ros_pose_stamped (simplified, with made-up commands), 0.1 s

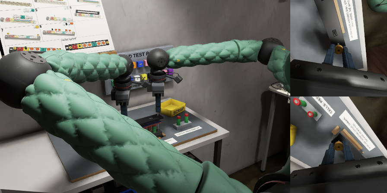R 732 -98 152, 0 0 -100, -74 67 0, 23. L 761 56 151, 0 1 -100, -76 65 1, 22. Camera -71 626 656, 72 -58 -39, -64 -77 -3
right_pose: {position: {x: 0.7322, y: -0.0979, z: 0.1516}, orientation: {x: 0.406, y: -0.914, z: -0.002, w: 0.000}}
right_gripper: {position: 0.0231}
left_pose: {position: {x: 0.7614, y: 0.0563, z: 0.1511}, orientation: {x: -0.418, y: 0.908, z: 0.003, w: 0.000}}
left_gripper: {position: 0.0219}

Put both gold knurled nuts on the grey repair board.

right_pose: {position: {x: 0.7245, y: -0.1085, z: 0.1646}, orientation: {x: 0.308, y: -0.951, z: -0.002, w: 0.000}}
right_gripper: {position: 0.0176}
left_pose: {position: {x: 0.7578, y: 0.0673, z: 0.1641}, orientation: {x: -0.309, y: 0.951, z: 0.003, w: 0.000}}
left_gripper: {position: 0.0183}
